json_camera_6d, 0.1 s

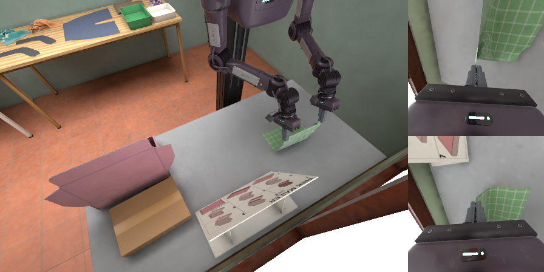R 384 8 878, 21 79 57, -41 -46 79, 2. L 588 -83 930, 21 79 58, -41 -46 79, 2. Base. Camera 885, -4 -56 -83
{"right": {"position": [0.384, 0.008, 0.878], "rotation": [-0.887, 0.400, -0.231, -0.413, -0.461, 0.786], "gripper": 0.002}, "left": {"position": [0.588, -0.083, 0.930], "rotation": [-0.886, 0.403, -0.227, -0.412, -0.462, 0.785], "gripper": 0.002}, "base": [0.000, 0.000, 0.000]}

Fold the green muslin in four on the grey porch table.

{"right": {"position": [0.382, 0.007, 0.880], "rotation": [-0.887, 0.400, -0.232, -0.412, -0.456, 0.789], "gripper": 0.003}, "left": {"position": [0.586, -0.084, 0.932], "rotation": [-0.886, 0.404, -0.227, -0.411, -0.458, 0.788], "gripper": 0.000}, "base": [0.000, 0.000, 0.000]}
